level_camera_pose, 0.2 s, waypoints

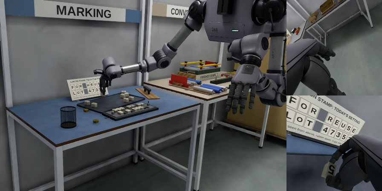R -238 428 1639, -1 100 0, -31 0 95, 13, tips 14 26 124, 22 65 125, 5 43 66, -12 41 58, -27 38 54. L 322 240 838, 0 100 0, 53 0 85, 96, tips 15 12 123, 26 -105 124, 5 -106 125, -16 -106 122, -40 -102 103. Base. Camera 501, 1 26 97, 100 -5 0
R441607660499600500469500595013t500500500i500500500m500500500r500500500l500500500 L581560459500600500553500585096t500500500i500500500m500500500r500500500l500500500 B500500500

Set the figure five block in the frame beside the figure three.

R447605655499600500439500579000t502512497i499488496m500500498r500500499l500500499 L580560459500600500553501585096
